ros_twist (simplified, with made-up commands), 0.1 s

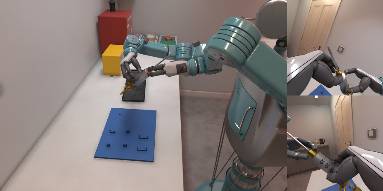R 564 -69 303, -53 61 -59, 62 75 22, 29, tips 15 22 124, 21 66 125, 4 67 125. L 500 -34 363, 77 -51 -39, -60 -78 -18, 23, tips 16 -26 124, 21 -64 125, 3 -66 125. Base. Camera 501 717 728, 4 -84 -54, -100 -5 1

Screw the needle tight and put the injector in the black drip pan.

right_twist: {linear: {x: 0.001, y: -0.005, z: -0.002}, angular: {x: 0.20, y: -0.03, z: -0.15}}
right_gripper: {position: 0.014}
right_thumb: {thumb_x: 0.000, thumb_y: 0.000, thumb_z: 0.000}
right_index: {index_x: 0.000, index_y: 0.000, index_z: 0.000}
right_middle: {middle_x: 0.000, middle_y: 0.000, middle_z: 0.000}
left_twist: {linear: {x: -0.001, y: 0.000, z: 0.009}, angular: {x: -1.24, y: 0.65, z: 1.33}}
left_gripper: {position: 0.031}
left_thumb: {thumb_x: 0.000, thumb_y: 0.000, thumb_z: 0.000}
left_index: {index_x: 0.000, index_y: 0.000, index_z: 0.000}
left_middle: {middle_x: 0.000, middle_y: 0.000, middle_z: 0.000}
cmd_vel: {linear: {x: 0.000, y: 0.000}, angular: {z: 0.00}}
